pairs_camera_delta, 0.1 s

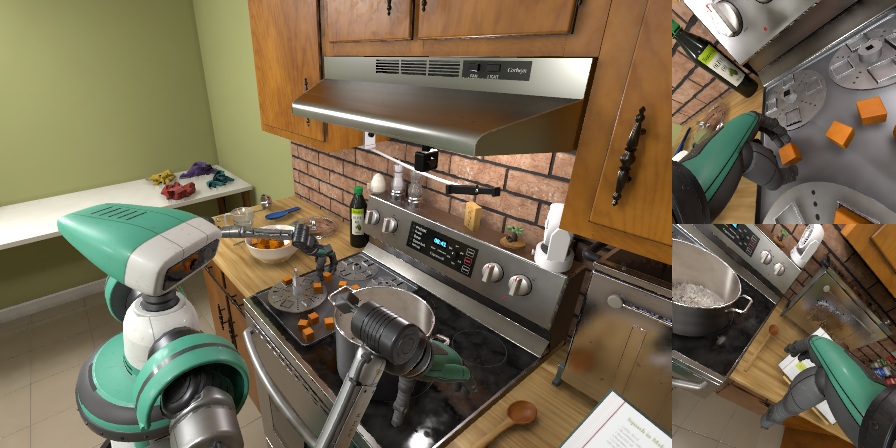R 139 269 597, 3 91 42, 82 -26 51, 96, tips 15 -12 123, 21 106 124, 4 106 125, -13 107 122, -28 104 102. L -34 183 1406, 3 91 42, -61 35 -71, 36, tips 15 -21 124, 24 -72 125, 7 -72 126, -10 -40 66, -22 -39 59. Base. Camera 784, -3 -91 -42

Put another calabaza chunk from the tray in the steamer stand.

R: position x=+0 y=+0 z=+0 | L: position x=+0 y=+0 z=+0 grip=-4 thumb thumb_x=+0 thumb_y=-3 thumb_z=+0 index index_x=+0 index_y=+3 index_z=+0 middle middle_x=+0 middle_y=+4 middle_z=+0 ring ring_x=+0 ring_y=+0 ring_z=+0 little little_x=+0 little_y=+0 little_z=+0
